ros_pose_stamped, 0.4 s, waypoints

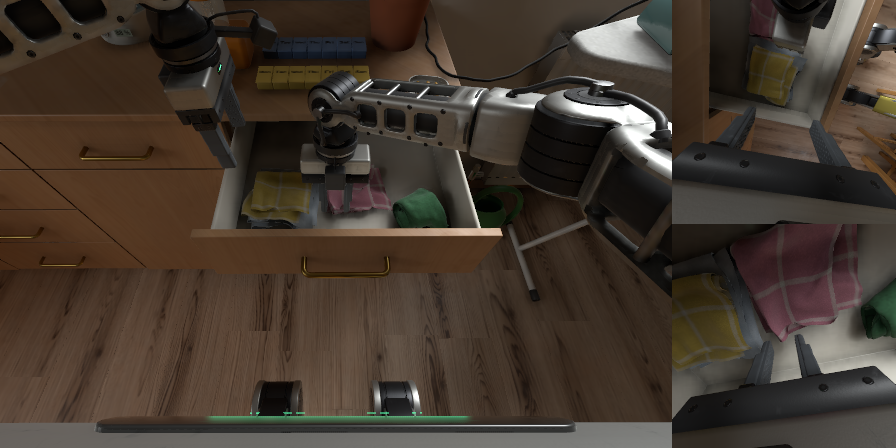R 469 1 707, -14 0 -99, -1 -100 0, 31. L 469 152 871, 1 -9 -100, -100 -1 -1, 76. Base. Head 0 57. Camera 110 0 1197, 54 0 -84, 0 -100 0
right_pose: {position: {x: 0.4693, y: 0.0007, z: 0.7075}, orientation: {x: -0.998, y: 0.006, z: 0.069, w: 0.000}}
right_gripper: {position: 0.0307}
left_pose: {position: {x: 0.4689, y: 0.1519, z: 0.8705}, orientation: {x: 0.710, y: -0.703, z: 0.033, w: 0.028}}
left_gripper: {position: 0.0757}
base: {forward: 0.0000, left: 0.0000, turn_left: 0.000}
head: {pan: -0.001, tilt: 0.999}

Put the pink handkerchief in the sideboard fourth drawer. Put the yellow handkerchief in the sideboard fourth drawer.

right_pose: {position: {x: 0.4695, y: 0.0025, z: 0.7050}, orientation: {x: -0.998, y: -0.007, z: 0.069, w: -0.001}}
right_gripper: {position: 0.0277}
left_pose: {position: {x: 0.4689, y: 0.1518, z: 0.8706}, orientation: {x: 0.710, y: -0.703, z: 0.033, w: 0.028}}
head: {pan: -0.001, tilt: 0.998}
